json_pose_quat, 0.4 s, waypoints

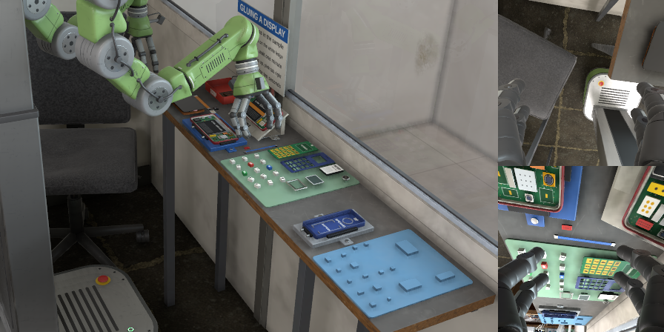R 493 -202 63, 5 -40 -92, 98 18 -3, 85, tips 19 -51 147, 18 50 147, -18 50 147, -18 -51 147. L 352 314 78, 0 0 -100, 12 -99 0, 126, tips 18 74 147, 18 -74 147, -18 -74 147, -18 74 147. Base. Camera -405 -1746 961, 43 76 -49, 88 -47 5
{"right": {"position": [0.493, -0.202, 0.063], "rotation": [0.149, 0.624, 0.755, -0.141], "gripper": 0.085, "thumb": [0.019, -0.051, 0.147], "index": [0.018, 0.050, 0.147], "middle": [-0.018, 0.050, 0.147], "ring": [-0.018, -0.051, 0.147]}, "left": {"position": [0.352, 0.314, 0.078], "rotation": [0.001, 0.998, 0.058, 0.001], "gripper": 0.126, "thumb": [0.018, 0.074, 0.147], "index": [0.018, -0.074, 0.147], "middle": [-0.018, -0.074, 0.147], "ring": [-0.018, 0.074, 0.147]}, "base": [0.000, 0.000, 0.000]}

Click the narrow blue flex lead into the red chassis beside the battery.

{"right": {"position": [0.500, -0.220, 0.035], "rotation": [0.151, 0.692, 0.690, -0.153], "gripper": 0.086, "index": [0.018, 0.051, 0.147], "middle": [-0.018, 0.051, 0.147]}}
